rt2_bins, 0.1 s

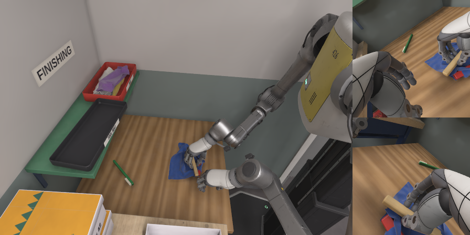R 441 50 57, 2 10 -99, 83 56 7, 13, tips 16 35 135, 25 65 135, 7 64 135, -11 62 132. L 341 182 137, 5 -12 -99, -99 -12 -3, 40, tips 14 -23 134, 25 -79 135, 7 -79 135, -11 -79 131. Base. Camera 363 647 885, 22 -71 -66, -94 -33 4

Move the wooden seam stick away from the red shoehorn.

0 130 128 129 128 128 128 255 128 128 128 128 128 128 128 128 128 128 128 128 128 128 128 128 128 128 157 128 128 128 128 128 128 128 128 128 128 128 128 128 128 128
